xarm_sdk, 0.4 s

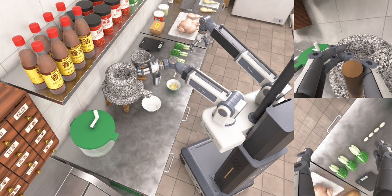R 664 -14 231, 0 0 -100, 0 100 0, 126, tips 0 -75 146, 12 74 147, -12 74 147. L 509 580 346, 21 97 -13, 94 -24 -23, 0, tips 0 -3 140, 12 -2 144, -12 0 145. Camera -446 923 1349, 57 -25 -79, -40 -92 1
right.set_servo_cartesian([664.0, -13.9, 230.8, -180.0, -0.2, 180.0])
right.set_gripper_position(850)
right.move_thumb(0.0, -74.9, 145.6)
right.move_index(11.5, 73.6, 146.7)
right.move_middle(-11.5, 73.6, 146.7)
left.set_servo_cartesian([508.7, 579.9, 346.1, -118.7, -74.6, 15.3])
left.set_gripper_position(0)
left.move_thumb(0.0, -2.9, 140.2)
left.move_index(11.5, -1.8, 143.7)
left.move_middle(-11.5, -0.1, 144.8)

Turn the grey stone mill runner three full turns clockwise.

right.set_servo_cartesian([663.1, -13.8, 231.4, -180.0, -0.1, 180.0])
left.set_servo_cartesian([442.5, 659.3, 346.1, -118.6, -74.5, 24.3])
left.move_thumb(0.0, -9.1, 137.2)
left.move_index(11.5, 2.1, 141.7)
left.move_middle(-11.5, 7.8, 140.9)
